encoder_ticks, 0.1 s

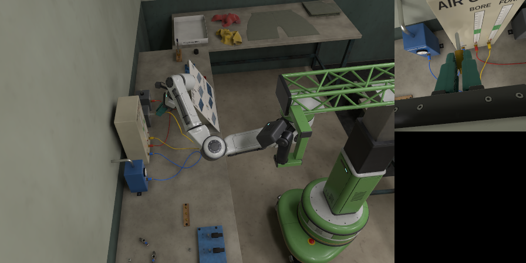R joints -17 89 59 88 -51 -101 126, 925 -220 1216, 64 -3 -77, -4 -100 0, 13. Torso joints 443. Base. Camera 771 878 2252, -1 -67 -74, -99 9 -6
1857,3057,2720,3052,1473,899,3481,13,443,0,0,2048

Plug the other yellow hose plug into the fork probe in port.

1924,3109,2700,2985,1463,877,3488,0,443,0,0,2048
